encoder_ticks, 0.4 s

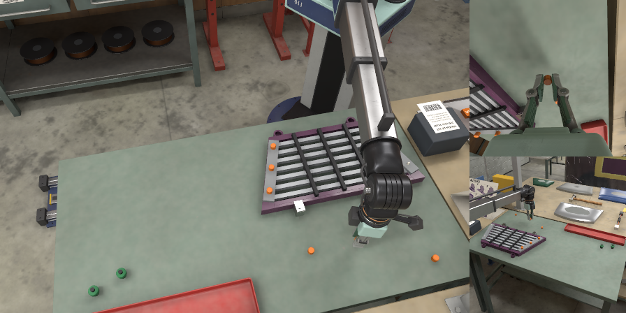R joints -42 88 197 197 0 -88 -84, 685 571 62, 0 0 -100, 81 59 0, 15. Torso joints 680. Base. Camera 1166 628 965, -40 -40 -82, -70 71 -1
1570,3048,197,197,2047,1049,1088,15,680,0,0,2048

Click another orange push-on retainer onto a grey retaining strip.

1568,3055,195,195,2047,1041,1090,0,680,0,0,2048
